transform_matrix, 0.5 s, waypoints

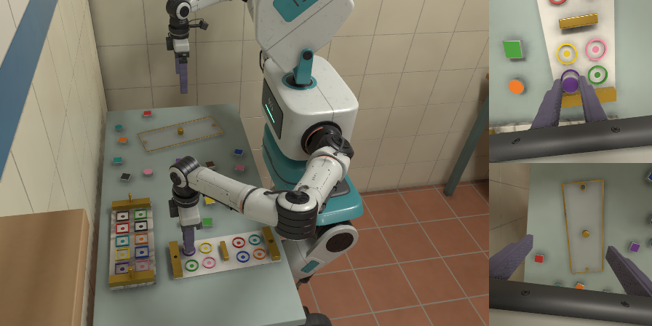R 373 -346 201, 0 0 -100, 0 100 0, 128. L 436 259 43, 0 0 -100, -2 100 0, 29. Base. Camera 515 1070 1014, -20 -74 -64, -97 23 5
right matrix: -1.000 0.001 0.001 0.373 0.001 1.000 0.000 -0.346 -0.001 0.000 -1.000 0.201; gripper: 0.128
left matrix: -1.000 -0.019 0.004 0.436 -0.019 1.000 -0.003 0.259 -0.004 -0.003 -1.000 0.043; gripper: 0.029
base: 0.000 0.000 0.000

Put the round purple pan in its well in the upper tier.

right matrix: -1.000 0.001 0.001 0.372 0.001 1.000 0.000 -0.346 -0.001 0.000 -1.000 0.201
left matrix: -1.000 -0.019 0.005 0.436 -0.019 1.000 -0.003 0.259 -0.005 -0.003 -1.000 0.026; gripper: 0.021
